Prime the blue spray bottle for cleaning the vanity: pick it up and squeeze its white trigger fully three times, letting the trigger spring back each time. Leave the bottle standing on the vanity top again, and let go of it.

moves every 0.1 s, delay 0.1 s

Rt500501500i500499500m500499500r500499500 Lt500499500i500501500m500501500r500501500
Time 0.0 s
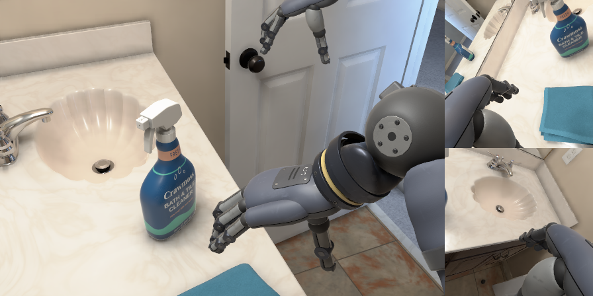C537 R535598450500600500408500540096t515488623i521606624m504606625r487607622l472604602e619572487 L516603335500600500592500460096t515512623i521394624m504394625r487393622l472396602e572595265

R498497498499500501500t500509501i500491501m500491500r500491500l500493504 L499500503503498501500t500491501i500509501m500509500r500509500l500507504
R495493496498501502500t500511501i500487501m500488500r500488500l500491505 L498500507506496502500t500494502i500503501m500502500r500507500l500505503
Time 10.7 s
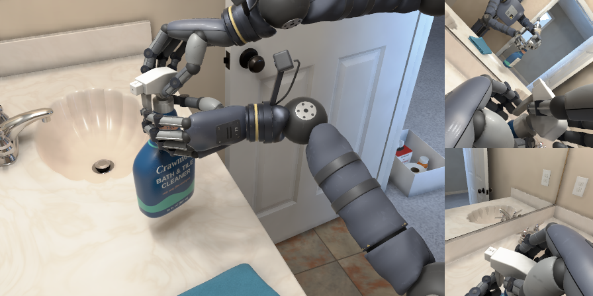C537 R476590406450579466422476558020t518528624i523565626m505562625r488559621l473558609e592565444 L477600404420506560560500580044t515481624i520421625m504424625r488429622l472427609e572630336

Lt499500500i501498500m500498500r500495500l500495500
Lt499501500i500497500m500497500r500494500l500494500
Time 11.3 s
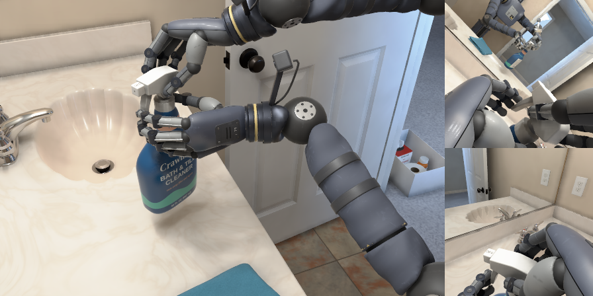C537 R476590406450580466422476557021t516528624i523565626m505563625r488560622l473558609e592565445 L477600404420506560560500580064t514491624i521412626m503412625r488417622l472414609e572630336

Rt503543478i497473488m499490496r501494498 Lt501508500i500492500m501493500
Lt501501500i500501500m501499500
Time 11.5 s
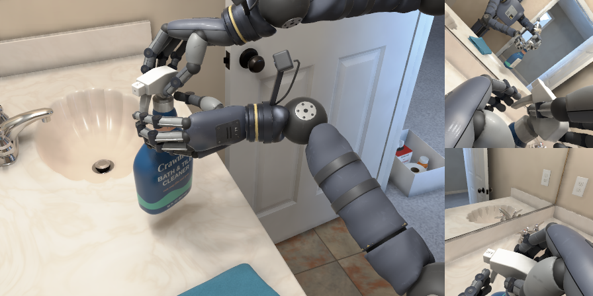C537 R476590406450580466422476557021t516528624i523565626m505563625r488561622l473558609e592565444 L477600404420506560560500580078t514498624i521404626m504406625r487410622l472408608e572630336

Li500506500m500504500
Lt500498500
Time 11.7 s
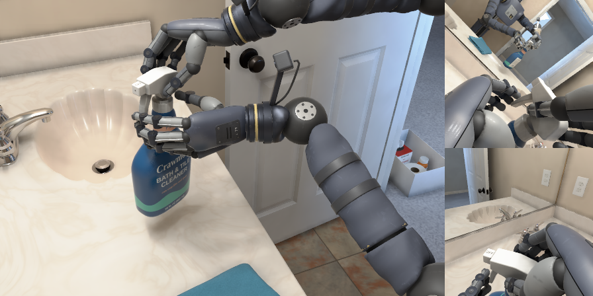C537 R476590406450580465422476557020t515528624i523565626m504563625r488561622l473558609e592565444 L477600404420506560560500580075t515497624i521407626m504407625r487410622l472408608e572630336

hold
Lm500502500
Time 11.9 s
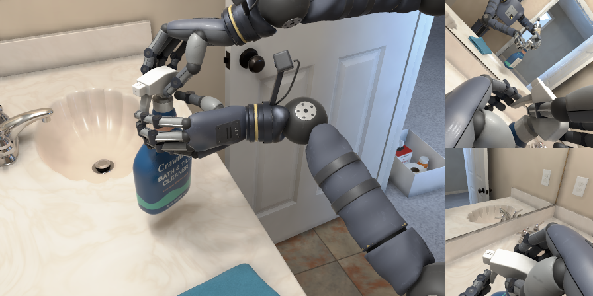C537 R476590406450580466422476557020t515528624i523565626m504563625r488561622l473558609e592565445 L477600404420506560560500580072t515497624i521410626m504409625r487410622l472408608e572630336

Lt500493500i500504500m501500500r500506500l501506501
Lt500487500i500511500m501500500r500512500l501512501
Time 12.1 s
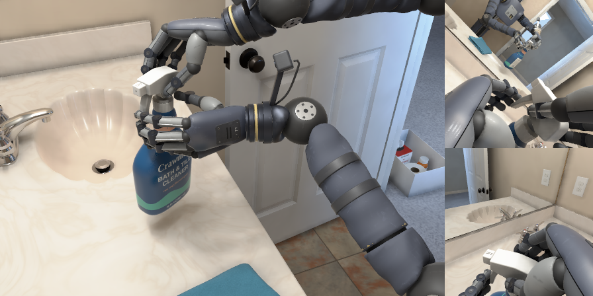C537 R476590406450580466422476557020t515528624i523565626m504563625r488561622l473558609e592565445 L477600404420506560560500580070t515495624i521410626m504409625r488411622l472410609e572630336

Lt500488500i500500499m500499500r500512500l500513500
Rt505543479r501492497 Lt500488500i500497500m499500500r500512500l500511500
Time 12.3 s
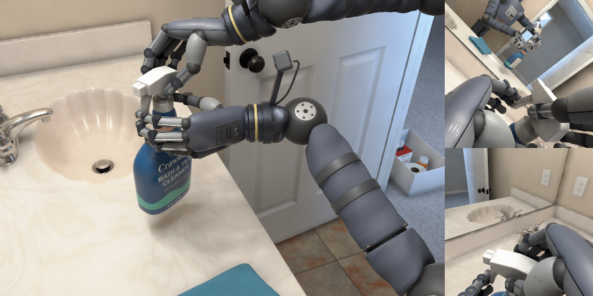C537 R476590406450580466422476557020t515528624i523565626m504563625r488561622l473558609e592565445 L477600404420506560560500580061t515486624i521411625m504409625r488421622l473421609e572630336

Lt500499500i500502500m499501500r500496500l500494500
Lt501483498i500516500m500507500
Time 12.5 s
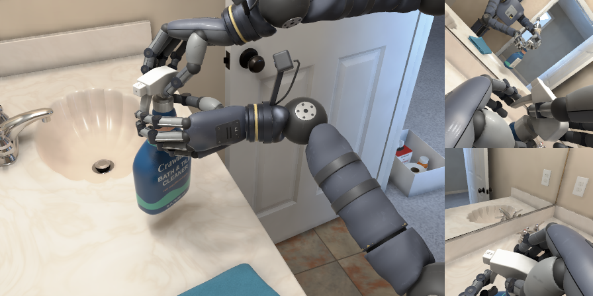C537 R476590406450580465422476557021t515528624i523564626m504563625r488561622l473558609e592565444 L477600404420506560560500580060t514484624i521409625m504408625r487424622l473422610e572630336

Lt503468491i499526498m500513499
Lt505458485i499529496m501514498
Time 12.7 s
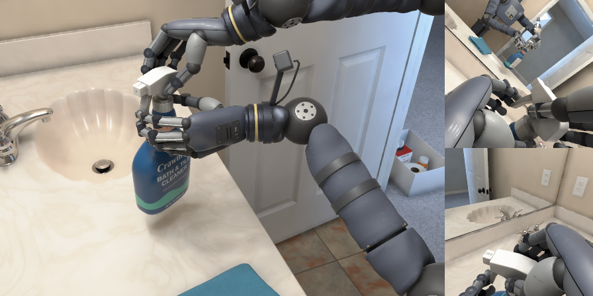C537 R476590406450580465422476557021t515528624i523564626m504563625r488561622l473558609e592565445 L477600404420506560560500580054t515483624i521414626m504413625r487417622l473414609e572630336

hold
Lt505460483i500531493m500512498r500507500l500508500
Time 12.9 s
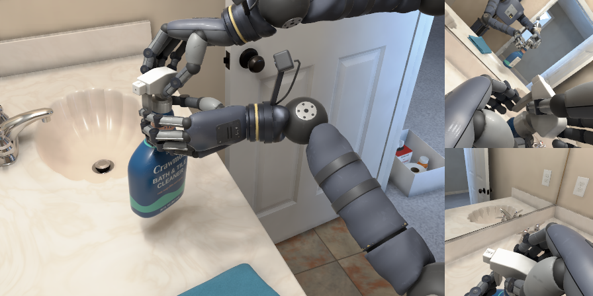C537 R476590405450579465422476557021t516528624i524564626m504563625r488561622l473558609e592565444 L477600404421506560560500580043t514476623i521417625m504419624r487416622l473414609e573630336

Lt506461484i499533492m500512498r500508500
hold
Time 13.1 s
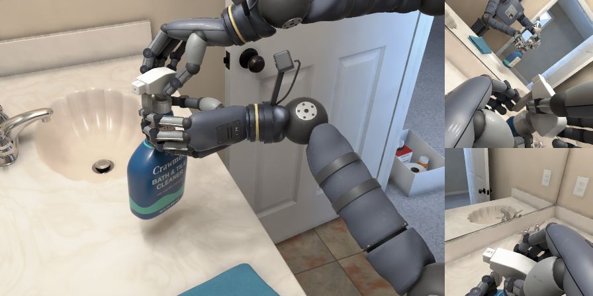C537 R476590405450579465422476557021t516528624i524564625m504563625r488561622l473558609e592565444 L477600404420506560560500580042t514476623i521417625m504420624r487422622l473421610e573630336

hold
Lt503472491i499521497m501506499
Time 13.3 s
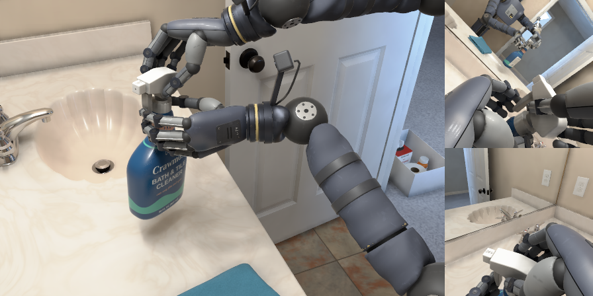C537 R476590405450579465422476557021t516528624i524564625m504563625r488561622l473558609e592565444 L477600404421506560560500580042t514476624i521418625m503421624r488424622l473422609e573630336

Lt501493499i500505500m500501500r500499500
Lt500501500i500499500m500499500r500497500l500498500
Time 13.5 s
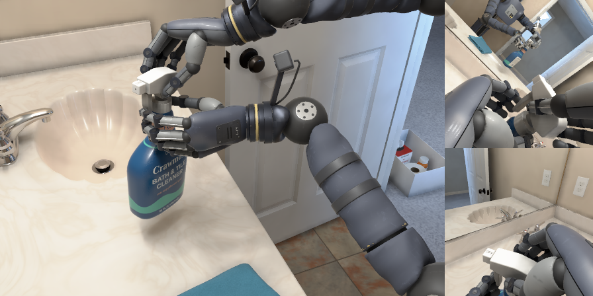C537 R476590405450579465422476557021t516528624i524564625m504563625r488561622l473558609e592565444 L477600404421506560560500580043t514477624i521417625m503421625r488424622l473422609e572630336

Lt500502500i500497500m500497500r500496500l500496500
Lt500499499i500498500m501499499r500495500l500496500
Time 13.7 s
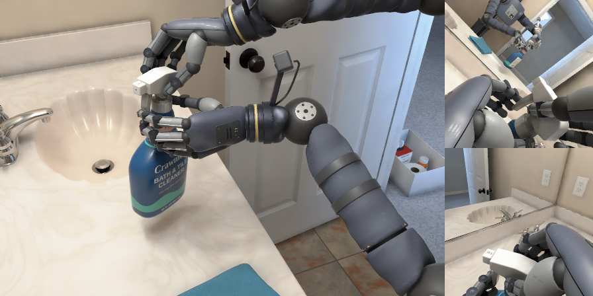C537 R476590406450580466422476557021t515527624i524564625m504563625r488561622l473558609e592565445 L477600403420506560560500580058t515485624i521412625m503413625r487421622l473419610e572630336

Lt500500499i500498500m501500499r500494500l500495500
Lt500512500i500490500m501493500r500489500l500490499
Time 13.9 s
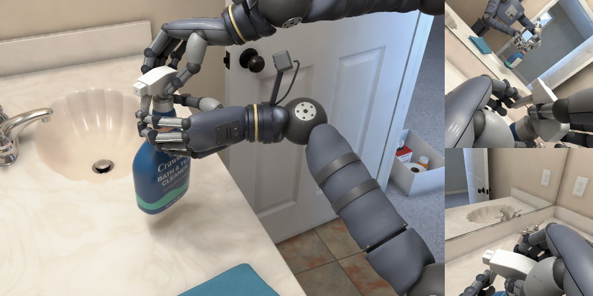C537 R476590406450580466422476557021t515527624i524564625m504563625r488561622l473558609e592565445 L477600404420506560560500580059t514485624i521411625m503411625r487418622l473417610e572630336

Lt501514500i500490500m501493500l500492499
Li500494499m501493500l500495499
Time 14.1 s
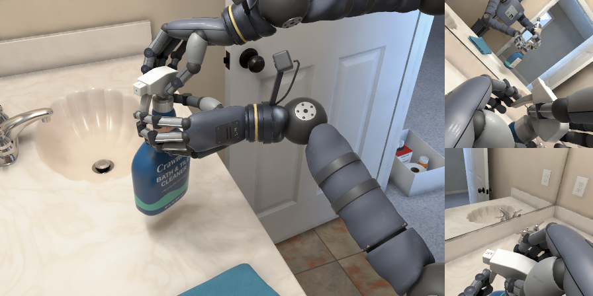C537 R476590406450580466422476557021t515527624i524564625m504563625r488561622l473558609e592565445 L477600404420506560560500580074t515494624i521403626m504407625r487411622l472410609e572630336

Lt500503500i500502500m501499500
Lt500499500i500506500m500503500l500499500
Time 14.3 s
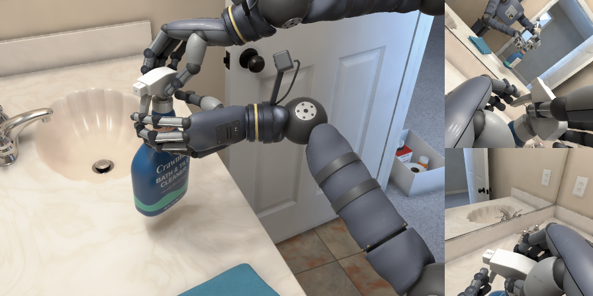C537 R476590406450580466422476557021t516527624i524564625m504563625r488561622l473558609e592565444 L477600404420506560560500580080t515498624i521403625m504404625r487409622l472409608e572630336

Li500507500m500506500
Rt505544478i496473488m501490496r500492497
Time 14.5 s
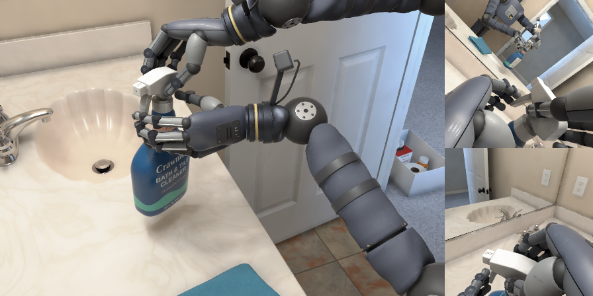C537 R476590406450580466422476557021t515527624i524564625m504563625r488561622l473558609e592565444 L477600404420506560560500580075t515497624i521408625m504407625r487409622l472409608e572630336

hold
Lt500493500i500506500m500500501r500506500l500506501
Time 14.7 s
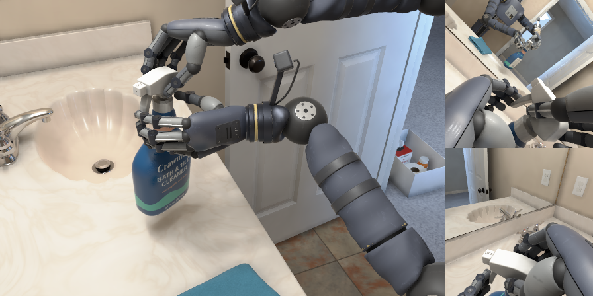C537 R476590406450580466422476557021t515527624i524564625m504563625r488561622l473558609e592565445 L477600404420506560560500580073t515497624i521410625m504409625r487409622l472409609e572630336

Lt500487500i500514500r500512500l500512501
Lt500487500i500501500r500512500
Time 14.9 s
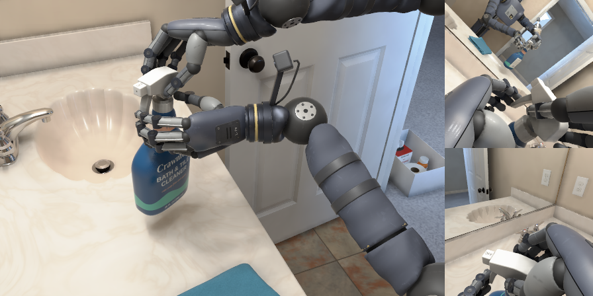C537 R476590406450580466422476557021t515527624i524564625m504563625r488561622l473558609e592565445 L477600403420506560560500580066t515491624i522412625m504408626r487415622l473416611e572630336

Lt500488500r500512500l500506499
Lt500499500i499503500r500497500l500494499
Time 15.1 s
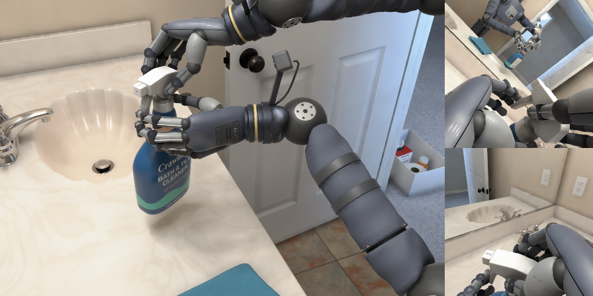C537 R476590406450580466422476557021t515527624i524564625m504563625r488561622l473558609e592565445 L477600404420506560560500580061t515485624i522411625m504408626r487423622l473421610e572630336

Lt501484498i499516500m500506499
Lt503468491i499527497m500512498
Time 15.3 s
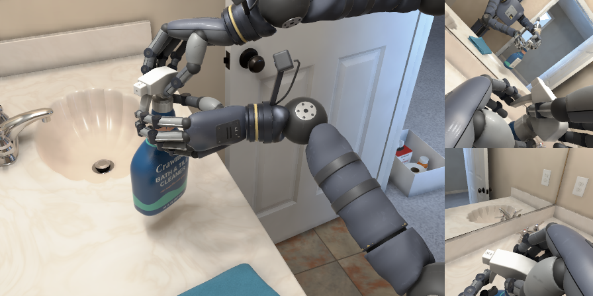C537 R476590406450580466422476557021t515527624i524564625m504563625r488561622l473558609e592565445 L477600404420506560560500580057t515484624i521413625m504410625r487418622l473415609e572630336

Lt504458486i499531496m500514498
Lm500509499
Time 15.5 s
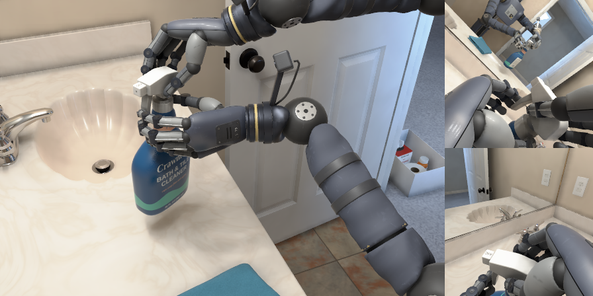C537 R476590405450579465422476557020t516527624i524564625m504562625r488561622l473558609e592565444 L477600404421506560560500580043t514476623i521417625m504418624r487417622l473415609e572630336

Lt505460484i499532493m500511499r500507500l500507500
Lt506461484i499534492r500508500l500508500
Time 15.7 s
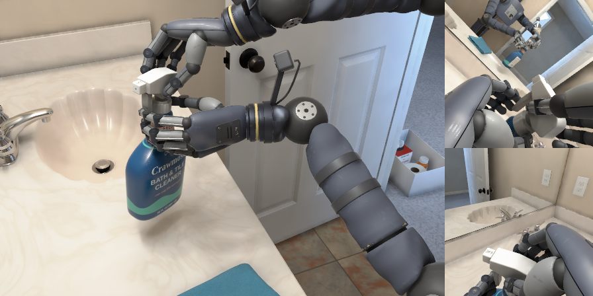C537 R476590405450579465422476557021t516527624i524564625m504562625r488561622l473558609e592565444 L477600404420506560560500580043t514476623i521417625m504419624r487418622l473416610e573630336

hold
Lt505459482
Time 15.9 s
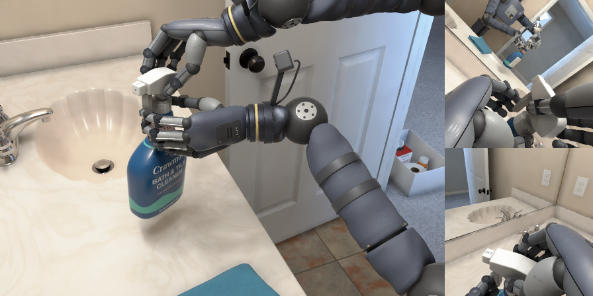C537 R476590406450579465422476557021t516527624i524564625m504562625r488561622l473558609e592565444 L477600404420506560560500580042t515477624i521418625m504420625r487424622l473422609e573630336

Lt503472491i500522497m500505499
Rt505544478r501491496 Lt501493499i500505500m500501500r500499500l500499500
Lt500501500i500499500m500499500r500497500l500498500
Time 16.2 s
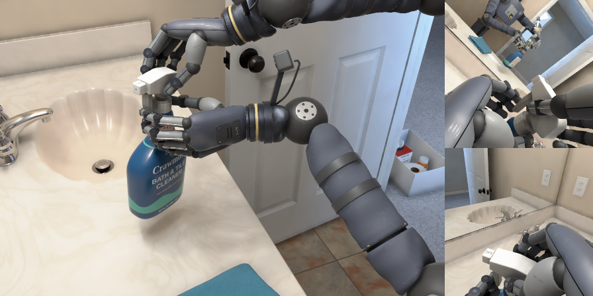C537 R476590406450579465422476557020t516527624i524564625m504562625r488561622l473558609e592565444 L477600404421506560560500580043t515477624i521418625m503420625r487425622l473423609e572630336

Lt500502500i499498500m500497500r500496500l500496500
Lt500500499i499498499m500499499r500495500l500495500
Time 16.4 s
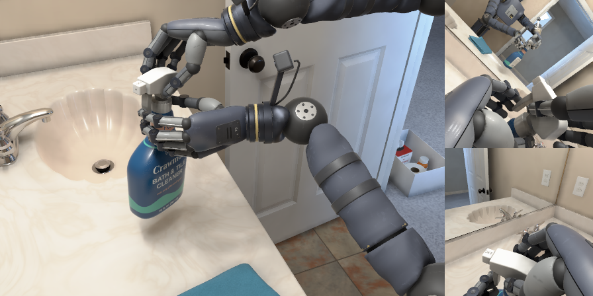C537 R476590406450580466422476557021t516527624i524564625m504562625r488561622l473558609e592565445 L477600403420506560560500580054t515483625i521414625m503415625r487423622l473421609e572630336

Rr501493497 Lt500500499i500498500m501500499r500494500l500494500
Lt500513500i500490500m501493500r500488500l501491499
